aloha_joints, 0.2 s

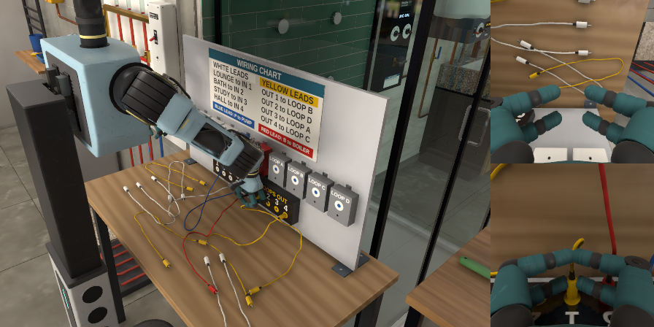R joints 47 17 -81 62 54 -68 -40, 469 -92 61, 1 0 -100, 0 100 0, 0, tips 19 -4 108, 19 6 108, -19 11 107, -19 -12 108. L joints 30 81 -60 121 66 -68 -48, 351 338 203, 4 0 -100, 0 100 0, 24, tips 19 20 109, 19 -20 109, -19 -20 109, -19 20 109. Torso joints 922. Base. Camera -282 -987 884, 55 68 -49, 78 -63 1
[0.526, 1.418, -1.045, 2.107, 1.150, -1.184, -0.840, 0.22, 0.019, 0.020, 0.109, 0.019, -0.020, 0.109, -0.019, -0.020, 0.109, -0.019, 0.020, 0.109, 0.818, 0.289, -1.409, 1.085, 0.935, -1.181, -0.702, 0.00, 0.019, -0.004, 0.108, 0.019, 0.006, 0.108, -0.019, 0.011, 0.107, -0.019, -0.012, 0.108, 0.922, 0.000, 0.000, 0.000]

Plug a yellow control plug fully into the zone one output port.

[0.528, 1.410, -1.044, 2.099, 1.151, -1.189, -0.844, 0.22, 0.019, 0.021, 0.109, 0.019, -0.021, 0.109, -0.019, -0.021, 0.109, -0.019, 0.021, 0.109, 0.830, 0.264, -1.401, 1.031, 0.947, -1.176, -0.734, 0.00, 0.019, 0.008, 0.097, 0.019, -0.012, 0.090, -0.019, -0.006, 0.092, -0.019, 0.007, 0.091, 0.922, 0.000, 0.000, 0.000]
